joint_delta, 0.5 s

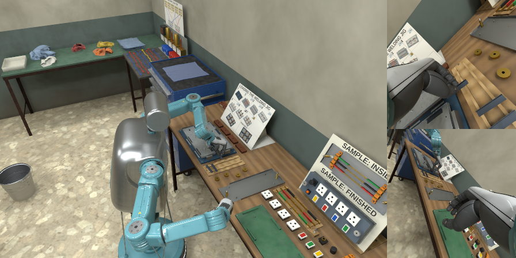R joints 100 106 -74 105 137 -73 -58, 391 -437 192, 15 21 -96, 55 79 26, 22, tips 15 29 124, 22 65 125, 4 65 125. L joints 107 29 -96 124 53 -98 109, 495 99 75, 3 1 -100, -97 -26 -4, 0, tips 15 -38 124, 22 -50 125, 4 -51 125. Torso joints 202. Base. Camera 173 -1203 1198, 10 81 -57, 99 -15 -4

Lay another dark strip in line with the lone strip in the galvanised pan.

R499500499500500501499501t500500500i500500500m500500500 L502723458496384652345500t502487495i499506497m501504498 B500500500
